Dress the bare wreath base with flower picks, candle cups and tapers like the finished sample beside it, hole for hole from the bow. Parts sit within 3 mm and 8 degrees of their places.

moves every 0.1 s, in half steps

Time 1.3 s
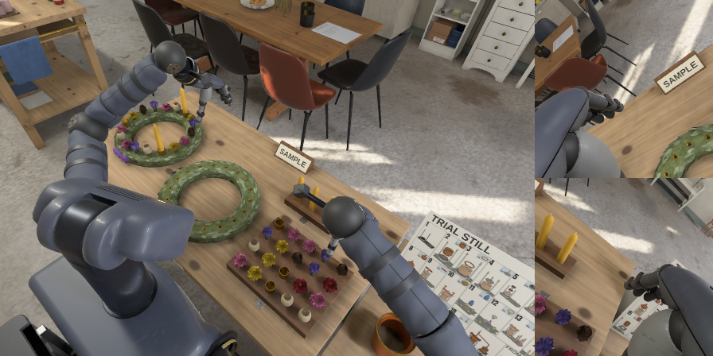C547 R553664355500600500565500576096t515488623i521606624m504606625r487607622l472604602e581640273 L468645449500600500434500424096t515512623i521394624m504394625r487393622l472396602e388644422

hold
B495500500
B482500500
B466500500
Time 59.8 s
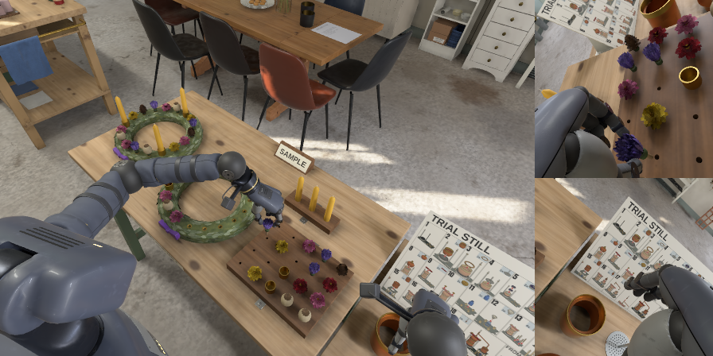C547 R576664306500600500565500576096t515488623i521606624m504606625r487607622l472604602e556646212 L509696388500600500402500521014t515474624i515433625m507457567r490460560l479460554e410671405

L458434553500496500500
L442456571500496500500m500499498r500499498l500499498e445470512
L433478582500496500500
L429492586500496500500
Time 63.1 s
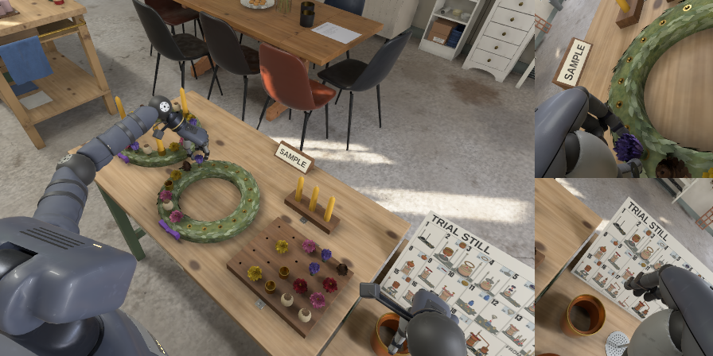C547 R575664306500600500565500576096t515488623i521606624m504606625r487607622l472604602e556646212 L448706461500600500400500508015t515474624i515433625m507455562r490457556l478458551e378667404

hold
hold
L500498500t500494499i501507499
L500496500t500498500i500502500
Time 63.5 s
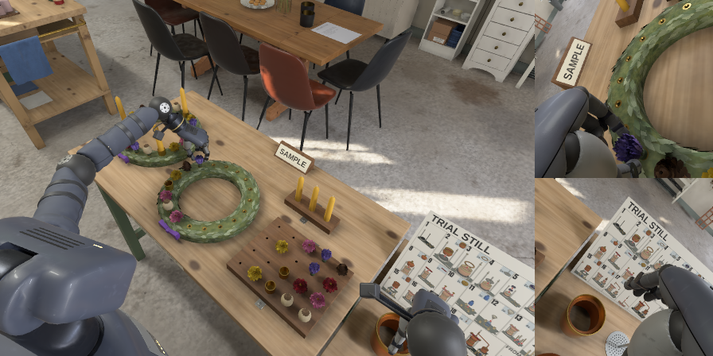C547 R575664306500600500565500576096t515488623i521606624m504606625r487607622l472604602e556646212 L448707461500600500400500508015t514474624i515433625m507455562r490457556l478458551e378667404

L500486500t500501500i500499500
L502476498t500502500i500498500
L515462486500498500500t500503500i500497500
L533456470500496500500t500504500i500496500
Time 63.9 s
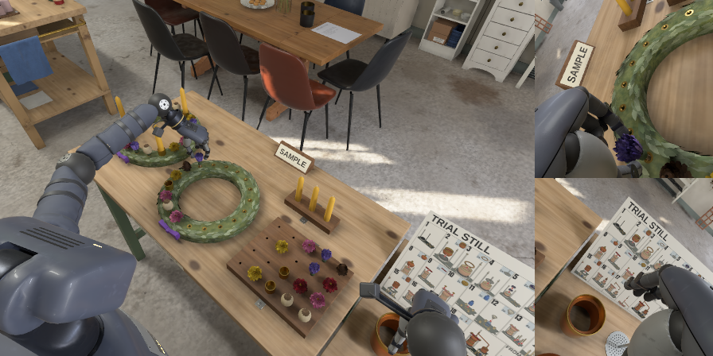C547 R575664306500600500565500576096t515488623i521606624m504606625r487607622l472604602e556646212 L449703461500600500400500508018t514476624i515431626m507455562r490457556l478458551e378666404

L556466447500494500500t501506500i500493500m500501505r500502504l500501504
L575480431500492500500m500502507l500501503
L584492424500492500500m499501508r500502507l501502506e508502501
L584498424500490500500m499500506r500500504l501500503
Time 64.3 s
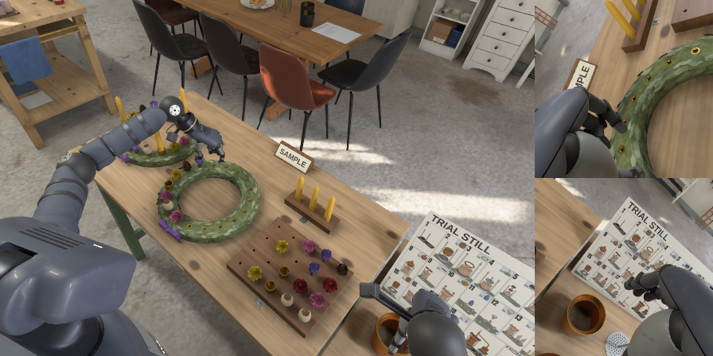C547 R575664306500600500565500576096t515488623i521606624m504606625r487607622l472604602e556646212 L464697447499600501400499502026t515482624i515424626m507457569r490459560l478460555e379665405

L584500424500490498500t500501500m500500505r500500504l500500503
L584500422500490498500m500500503l500500502
L584500422498488500500r500500502
L584500424500488500500r500500502
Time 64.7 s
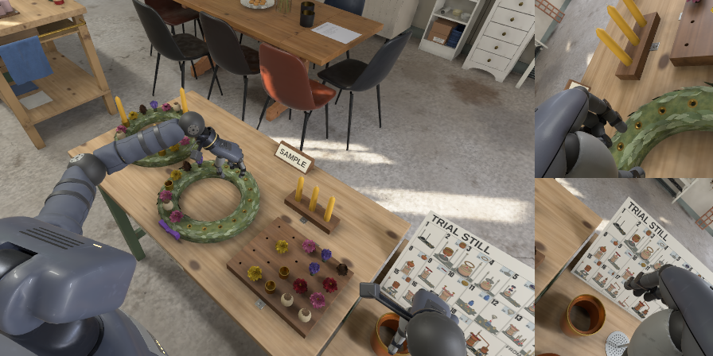C547 R575664306500600500565500576096t515488623i521606624m504606625r487607622l472604602e556646212 L482697431500600500400500494027t515482624i515424626m506457574r490459564l478460558e386667406

L584500424500488500500l501500501
L582500422500488500500r500501501
L582498424500488498500e571500502
L584500424500488498500
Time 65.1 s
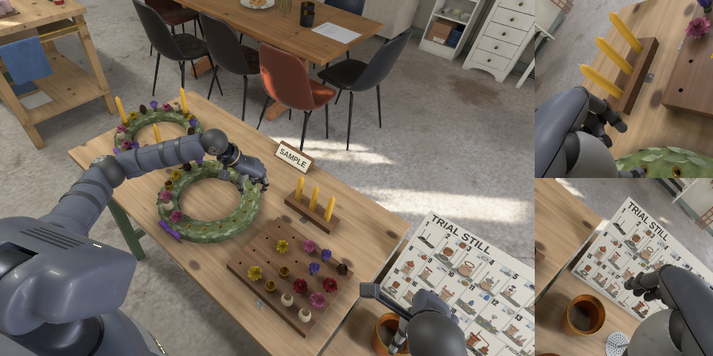C547 R575664306500600500565500576096t515488623i521606624m504606625r487607622l472604602e556646212 L500697415500600500401500486027t515482624i515424626m506457574r490460566l479460559e399669407

L584500424500488500500
L584500422500488500500l500501500
L582498424500488500500
L582500424500488500500
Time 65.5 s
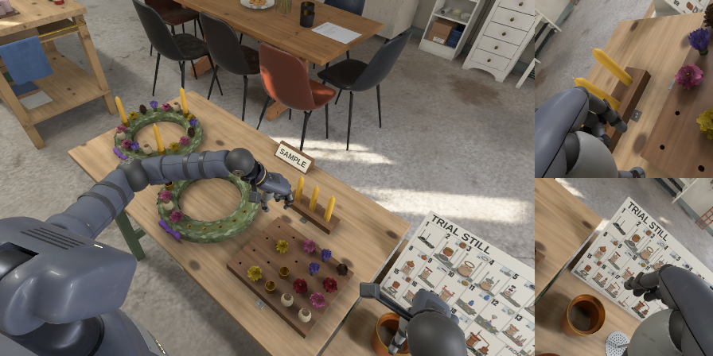C547 R576664306500600500565500576096t515488623i521606624m504606625r487607622l472604602e556646212 L518697399499600500403499477027t515482624i515424626m506457574r490460566l478461559e418670404

L582504424500490498500
L582512424500492498500e587498466
L575528431500492500500
L564544441500494500500
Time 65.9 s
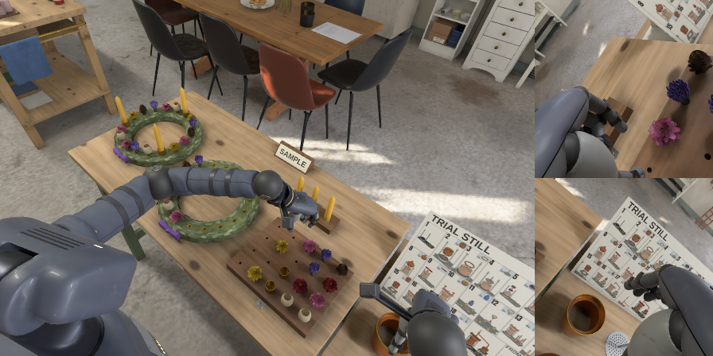C547 R576664306500600500565500576096t515488623i521606624m504606625r487607622l472604602e556646212 L535700383500600500405500470027t515482624i515424626m506457574r490460566l478461559e436670397

L538556464
L515556486t500497500i500503499
L502546498t501496500i501506499
L500528500t500498500i500502500
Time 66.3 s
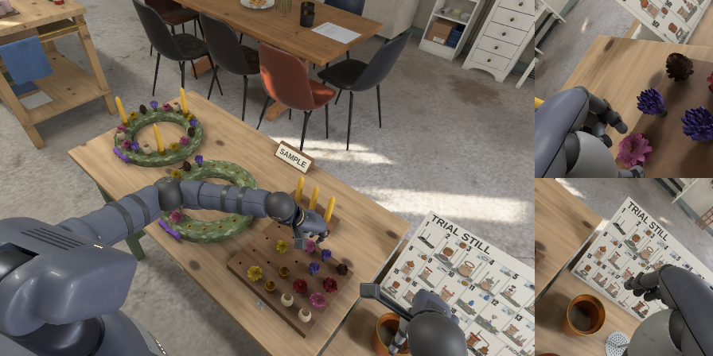C547 R575664306500600500565500576096t515488623i521606624m504606625r487607622l472604602e556646212 L541711378500600500405500469024t515480624i515426625m506457574r490460566l478461559e441675393

L500514500t500497500i500503500
Lt500501500i500499500
hold
Lt500501500
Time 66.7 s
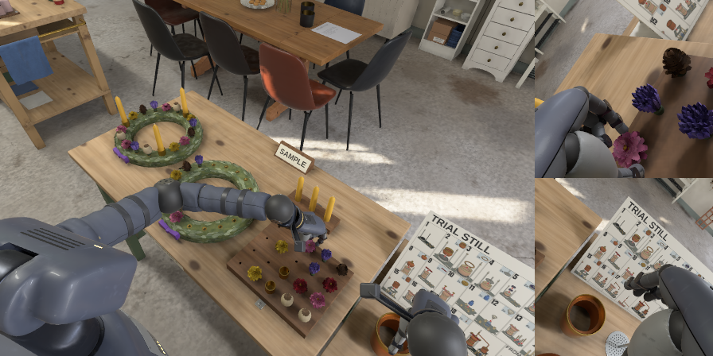C547 R576664305500600500565500576096t515488623i521606624m504606625r487607622l472604602e556646212 L541713378500600500405500469023t515480624i515427625m506457574r490460566l478461559e440676392

hold
hold
Lt500495500i499504500
hold
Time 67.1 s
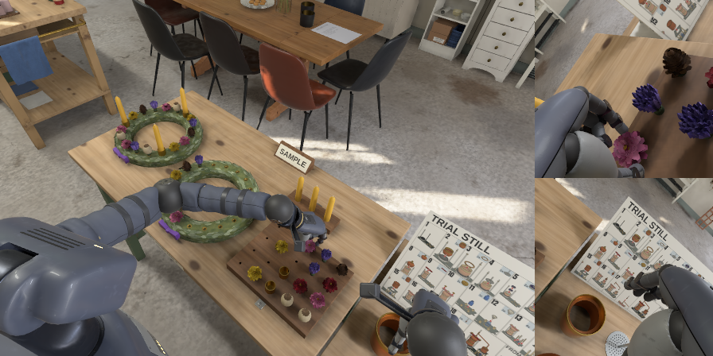C547 R576664306500600500565500576096t515488623i521606624m504606625r487607622l472604602e556646212 L541713378500600500405500469020t515478624i515428625m506457574r490460566l478461559e440676392

Li500504500
Lt500501500i501500500
Lt500496499i501504499
Lt501492498i501508498m500500497r500500497l501499498
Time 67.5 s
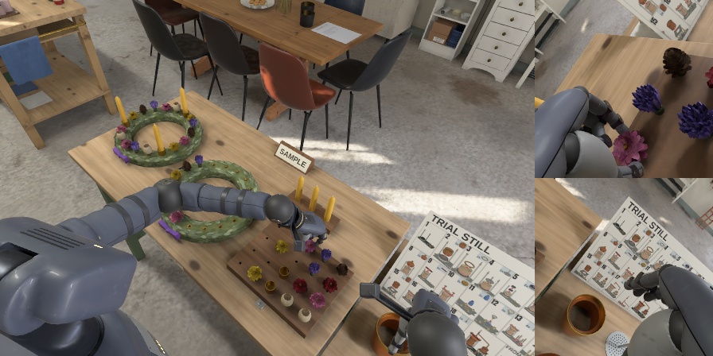C547 R575664306500600500565500576096t515488623i521606624m504606625r487607622l472604602e556646212 L541713378500600500405500469018t515476624i516430625m506457574r490460566l478461559e440676392

L498494500
L498484500m500500497r500500497l501499497
L500468500m500500497r500500497
L500454500m500500497l500500498
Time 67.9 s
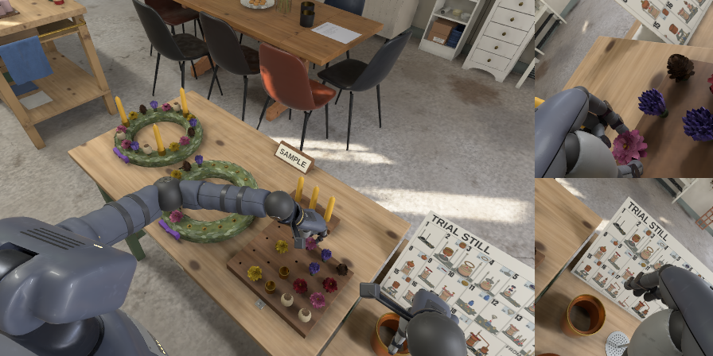C547 R575664306500600500565500576096t515488623i521606624m504606625r487607622l472604602e556646212 L541708378500600500405500469017t515475624i516430625m506457569r490460562l479460556e441675393

L495438507500498500500m500500497r500500497l500500498
L484422516500494500500e496456517
L468424536500492500500m500500497r500499497l500499498
L448442556500490500500
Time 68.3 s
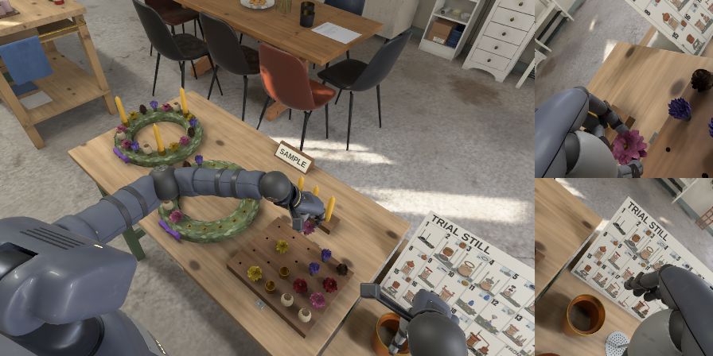C547 R576664305500600500565500576096t515488623i521606624m504606625r487607622l472604602e556646212 L537694382500600500406500466017t515475624i516430625m506457567r490460559l478460554e439667396

L432468572500490500500t500494499m500500497r500499498l500499498
L426484579500488500500
L427496581500486502500m500499498r500499498l500499498
L426500579500486502500e424494527
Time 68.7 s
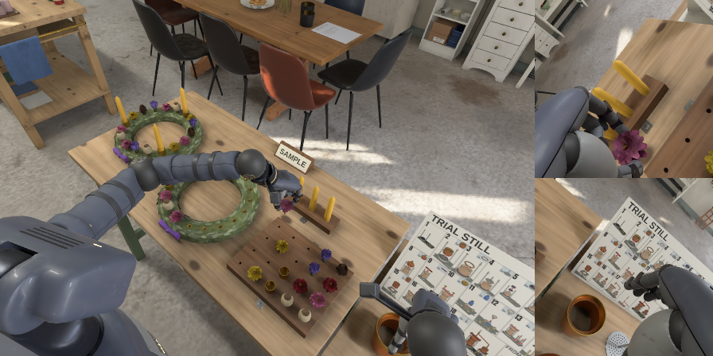C547 R575664306500600500565500576096t515488623i521606624m504606625r487607622l472604602e556646212 L520690400500600500410500456018t515475624i516430625m506456563r490459557l478458551e425666403

L426500579500486500500
L426500579500484500500t500493499i501507499m500499500r500498499
L427500581500484500500
L426500579500484502500
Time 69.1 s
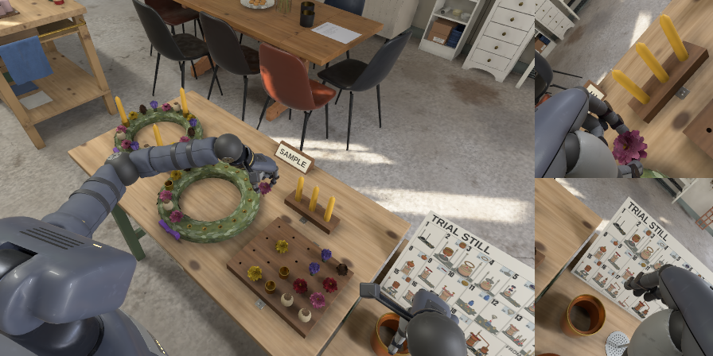C547 R575664306500600500565500576096t515488623i521606624m504606625r487607622l472604602e556646212 L506690415500600500415500448018t515475624i516430625m506455563r490457556l478458551e408666407

L426500579500484502500
L426500579500484500500
L425500581500484500500
L424500579500484500500
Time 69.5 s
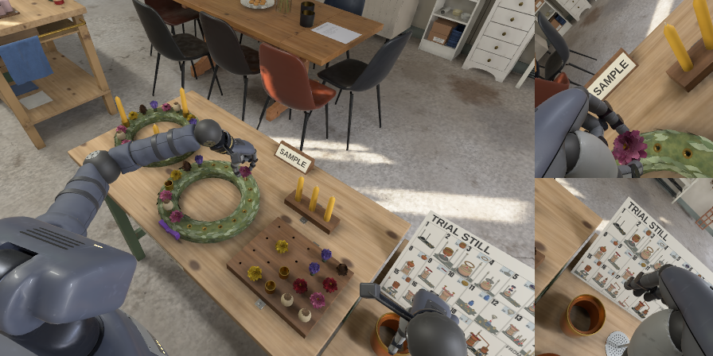C547 R575664306500600500565500576096t515488623i521606624m504606625r487607622l472604602e556646212 L488690434500600500422500437018t515475624i516430625m506455563r490457556l478458551e395665407

L426500579500486500500e445486498
L426500579500486500500
L426500579500486500500
L426502579500488502500
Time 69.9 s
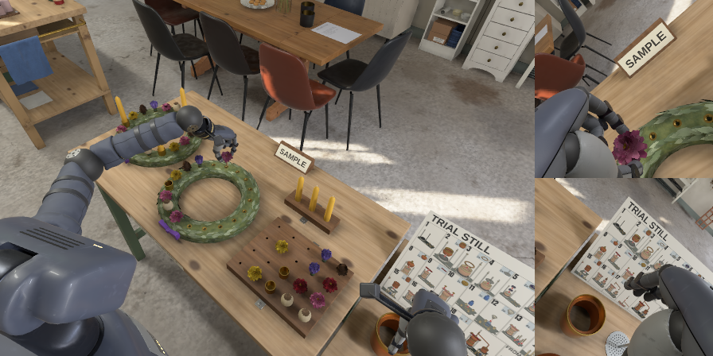C547 R575664306500600500565500576096t515488623i521606624m504606625r487607622l472604602e556646212 L472690450500600500429500429018t515475624i516430625m506455563r490457556l478458551e384663406

L432502574500490500500
L441504563502492500500
L457506547
L473508529500496500500
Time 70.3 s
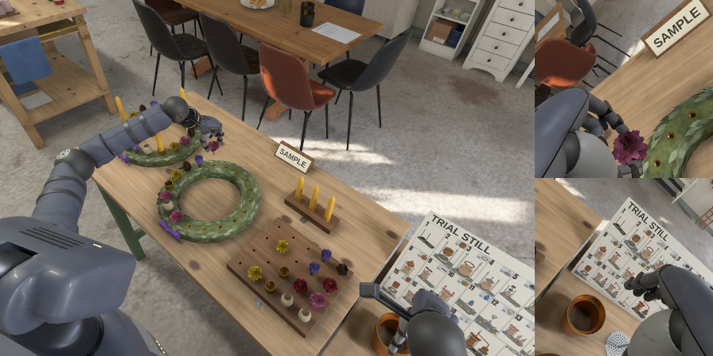C547 R575664306500600500565500576096t515488623i521606624m504606625r487607622l472604602e556646212 L461691463500600500433500426018t515475624i516430625m506455563r490457556l478458551e378663405

L485508514
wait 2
L500500500
hold
L500506500
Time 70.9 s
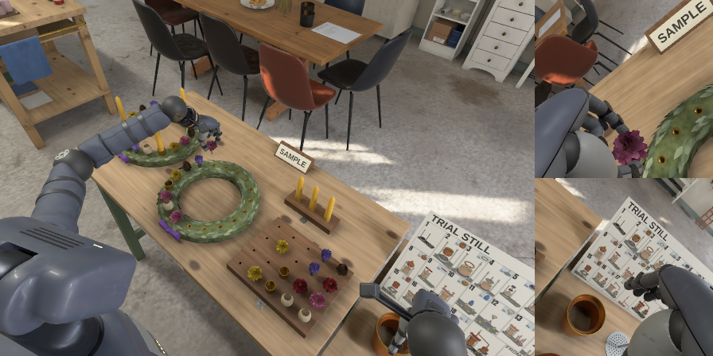C547 R575664306500600500565500576096t515488623i521606624m504606625r487607622l472604602e556646212 L460692464500600500434500425018t515475624i516430625m506455563r490457556l478458551e377663405

L502516498
L500534498
L500552500
L500558500
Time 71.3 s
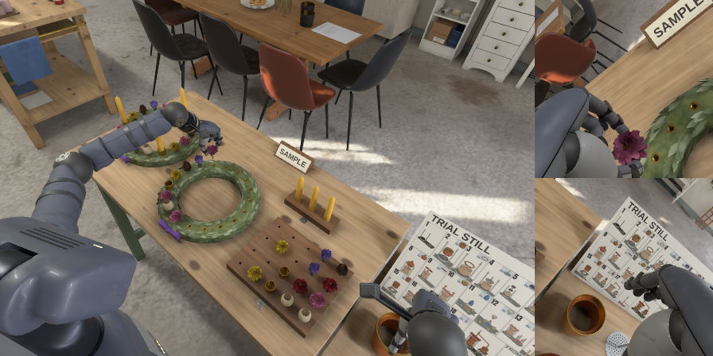C547 R575664306500600500565500576096t515488623i521606624m504606625r487607622l472604602e556646212 L460699464500600500433500425018t515475624i516430625m506455563r490457556l478458551e377665404

L500548500e491508495
L500536500
L498530500
L500528498500502500500
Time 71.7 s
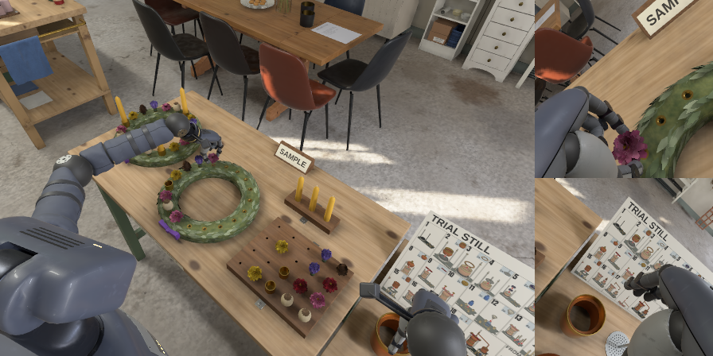C547 R575664306500600500565500576096t515488623i521606624m504606625r487607622l472604602e556646212 L460708464500600500433500425018t515475624i516430625m506455563r490457556l478458551e376667403

L500524500
L500516500
L500508500
hold
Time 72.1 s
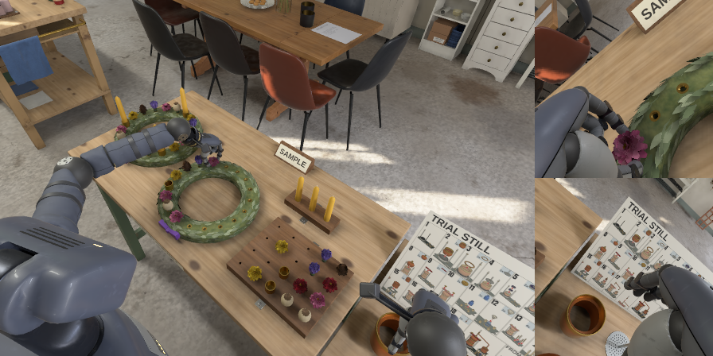C547 R575664306500600500565500576096t515488623i521606624m504606625r487607622l472604602e556646212 L460711464500600500433500426018t515475624i516430625m506455563r490457556l478458551e376668403

hold
hold
L500500500t500496499i500504499
L500496500t500499500i500499500
L500488500t500502500i500498500
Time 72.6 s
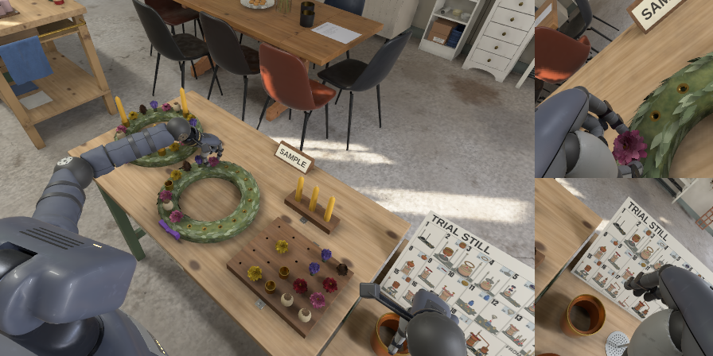C547 R575664306500600500565500576096t515488623i521606624m504606625r487607622l472604602e556646212 L460711464500600500433500426019t515476624i516429625m506455563r490457556l478458551e376668403

L500476498t500503500i500497500
L503456492t500504500i500497500
L510440479500504500500t500505500i500497500m500500501r500501501l500500501
L525442451500506500500m500501505r500502504l500502504
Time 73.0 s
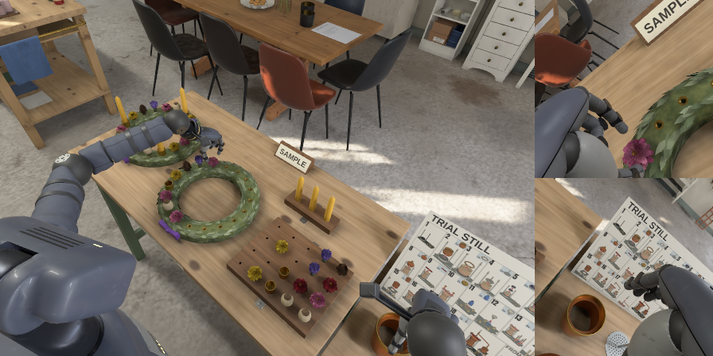C547 R575664306500600500565500576096t515488623i521606624m504606625r487607622l472604602e556646212 L461701460500600500432500427026t515481624i516425625m506455564r490457556l478458551e376666404

L537458421500510500500m500500506l500501503
L546478404500512500500m500500506r500502506l501502505
L547492402500512500500i499499500m500500505r500501504l501500503
L547500400500514500500m500501505l500499503
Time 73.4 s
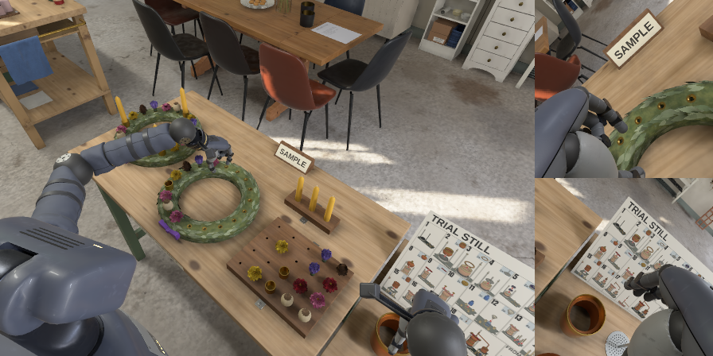C547 R575664306500600500565500576096t515488623i521606624m504606625r487607622l472604602e556646212 L471697441500600501426501433027t515482624i515425625m506456571r490460563l478460557e376666404

L547500400498514500500r500500502l500500502e519504504
L549500400498516500500r500500502e525506505
L549500400500516500500r500500502e533508506
L549502400500518500500r500500502l501500501
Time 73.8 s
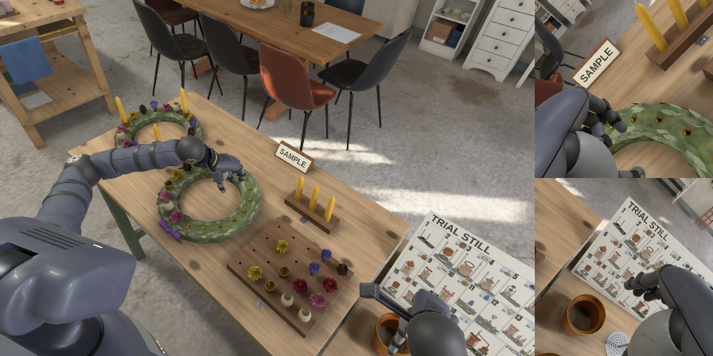C547 R575664306500600500566500576096t515488623i521606624m504606625r487607622l472604602e556646212 L482697419500600501419500442027t515482624i515424625m506456574r490460565l478460558e382667405

L547498400498518500500l501500501
L547498400498518500500
L547500400500518500500l500501501
L547500400500518500500
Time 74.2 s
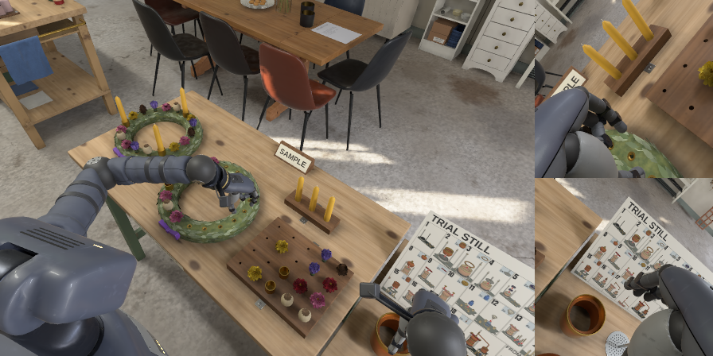C547 R575664306500600500565500576096t515488623i521606624m504606625r487607622l472604602e556646212 L492697398500600501412500453027t515482624i515424625m506456574r490460566l479461560e393670406

L547500400500518500500
L547500400500518500500e572504496
L549500402500516500500
L549500400498516500500
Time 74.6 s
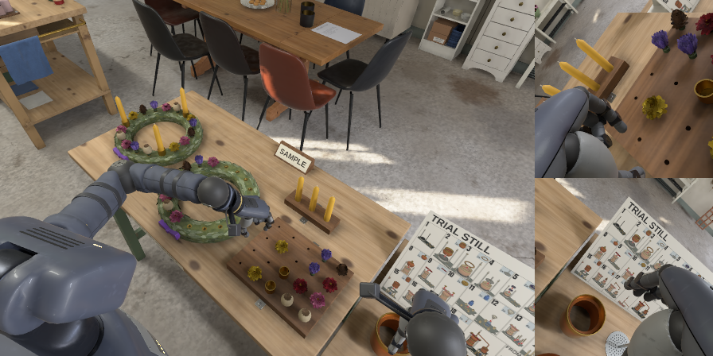C547 R575664306500600500565500576096t515488623i521606624m504606625r487607622l472604602e556646212 L502697377500600501406500465027t515482624i515424625m506456574r490460566l479461560e409672405

L547500400498516500500
L547500400500514500500
L547500400500514500500
L547502400500514500500
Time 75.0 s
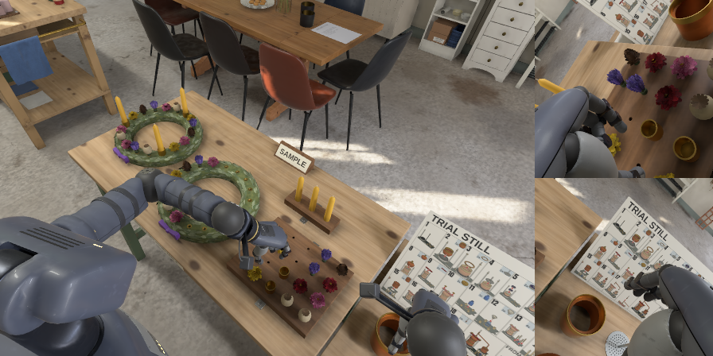C547 R575664306500600500565500576096t515488623i521606624m504606625r487607622l472604602e556646212 L511697358500600500403500474027t515482624i515424625m506456574r490460566l479461560e428674400

L547508402500512500500
L544520409500510498500e572506458
L537532419500508498500
L523544451
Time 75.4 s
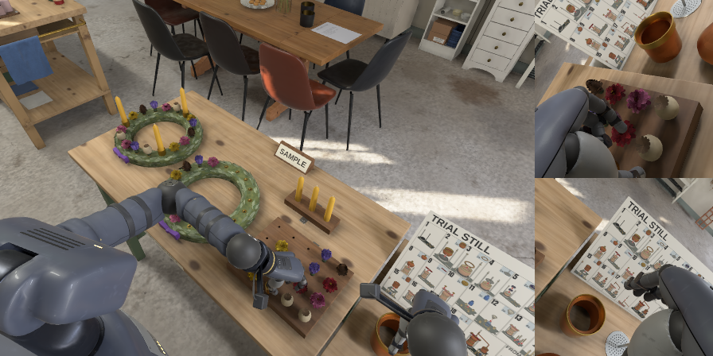C547 R576664305500600500565500576096t515488623i521606624m504606625r487607622l472604602e556646212 L522702337500600501402500482027t515482624i515424625m506456574r490460566l479461560e443675391

L508552481t500497500i500503500
L500544498i501503500l500500499
L498528502i500503500l501500500
L498514500t500497500i500503500
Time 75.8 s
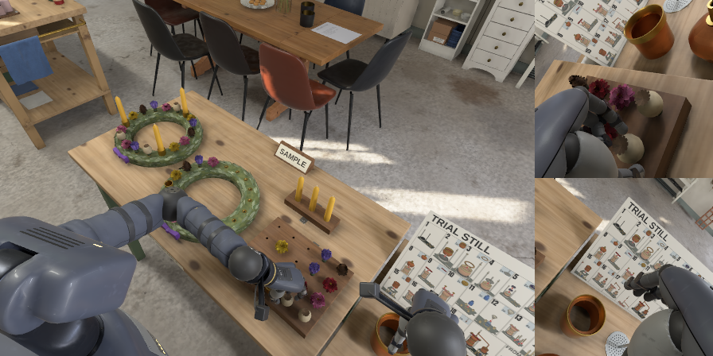C547 R575664306500600500565500576096t515488623i521606624m504606625r487607622l472604602e556646212 L522710336500600500402500482023t515480624i515427625m506456574r490460566l479461560e443680389

L500504500t501493499i501507499m500500498r500500498l500499498
Lt500499500i500502500m500500501r499500500l499500500
Lt500502500i500498500m500500501r500500501
Li499496501r500500501l500500501
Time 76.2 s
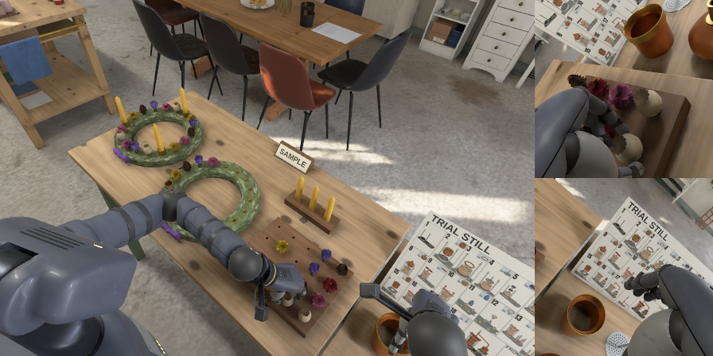C547 R575664306500600500565500576096t515488623i521606624m504606625r487607622l472604602e556646212 L522710336500600500402500482021t515478624i515428625m506456574r490460566l478461559e443681389

hold
Li500499500l501500500
Li500501500
Lt500499501i500502500
Lt500496500i500505500
Lt500495500i500505500
Lt500495500i500506500
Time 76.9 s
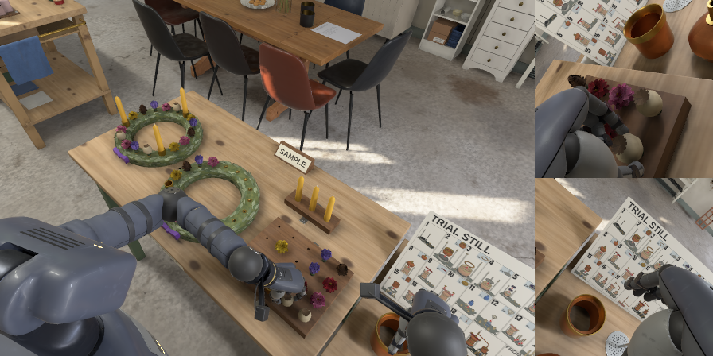C547 R575664306500600500565500576096t515488623i521606624m504606625r487607622l472604602e556646212 L522710336500600500402500482018t515476624i515430626m506456574r490460566l479461560e443681389

Lt500496500i500505500
Lt500497499i500504499
Lt501493498i501508498m500500497r500500497l500500498
Lt501492498
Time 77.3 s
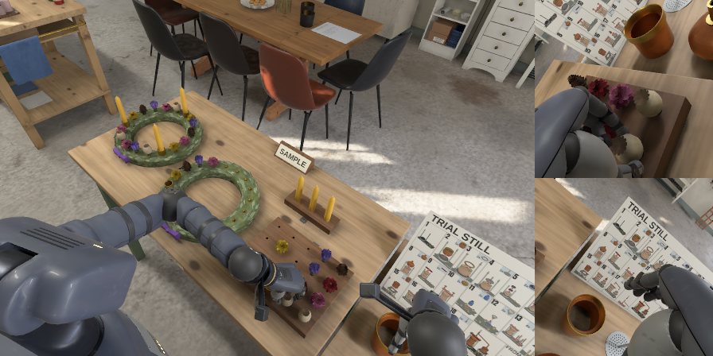C547 R575664306500600500565500576096t515488623i521606624m504606625r487607622l472604602e556646212 L522710336500600500402500482016t515475624i515432626m506456574r490460565l479461559e443681389

Lt500491498i501509498m500500497r500500497l501500497
L500492500m500500497r500500497
L500482500m500500497r500500497l501499497
L500464500m500500497r500500497
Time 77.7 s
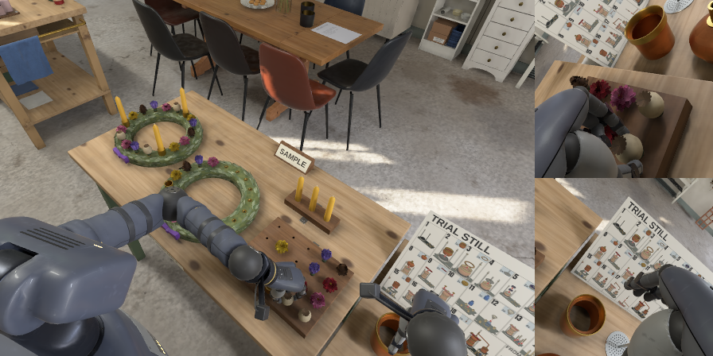C547 R575664306500600500565500576096t515488623i521606624m504606625r487607622l472604602e556646212 L522709336500600500402500482016t515475624i515432626m506456570r490460562l479461556e443680389

L498448500
L493430513500498500500m500500497r500499497l500500498
L487418530500496500500e498452520
L476428559500494502500e474456535
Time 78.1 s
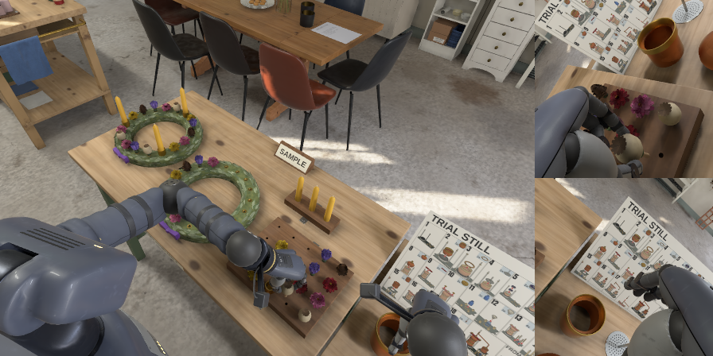C547 R576664305500600500565500576096t515488623i521606624m504606625r487607622l472604602e556646212 L521695339501600501402501480016t515475624i515432626m506456566r491459558l479460553e445673391

L467452584500494502500m500500497r499499498l500499498e447472544
L461476599498492500500
L459490605498492500500
L458498605500492500500m500499499r500498499l500499499
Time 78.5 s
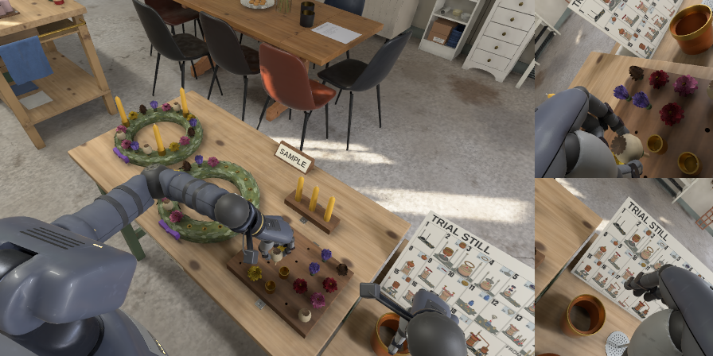C547 R575664306500600500565500576096t515488623i521606624m504606625r487607622l472604602e556646212 L513688359500600500403500475016t515475624i515432625m507456563r490459556l479459551e430669400

L459500603500490500500
L459500603500488500500
L459500605500488502500
L459500605502490502500
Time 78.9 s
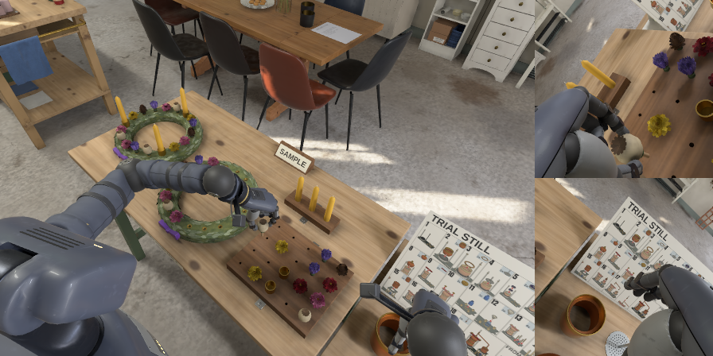C547 R575664306500600500565500576096t515488623i521606624m504606625r487607622l472604602e556646212 L504688381500600500405500468016t515475624i515432625m506455563r490457556l478458551e413669405

L459500605502490500500
L458500605500488500500e430492508
L458500605500488500500e438488505
L459500603500490500500e444490502
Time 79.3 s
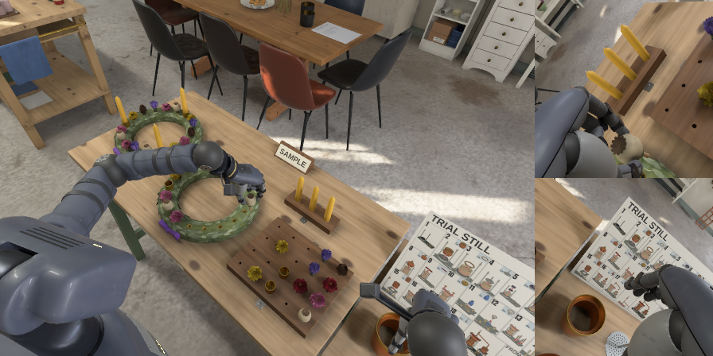C547 R575664306500600500565500576096t515488623i521606624m504606625r487607622l472604602e556646212 L496688401500600500408500461016t515475624i515432625m506455563r490457556l478458551e399668407

L459500603500490500500e452488501
L459500603500490500500
L459500605502490500500
L459500605502490500500
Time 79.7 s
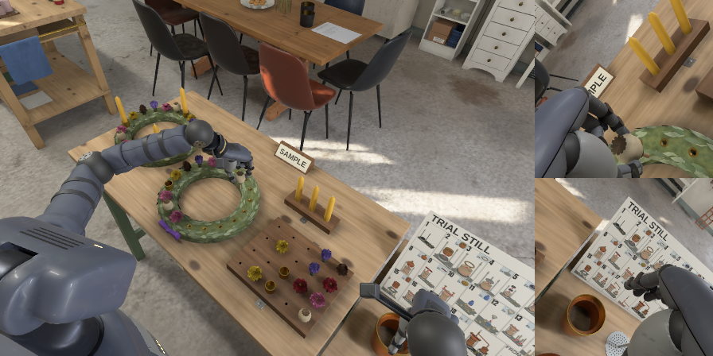C547 R575664306500600500565500576096t515488623i521606624m504606625r487607622l472604602e556646212 L486688426500600500411500454016t515475624i515432625m506455563r490457556l478458551e389666407

L459500603500490500500
L459500603500490500500
L459500603502492500500
L462504595502494500500
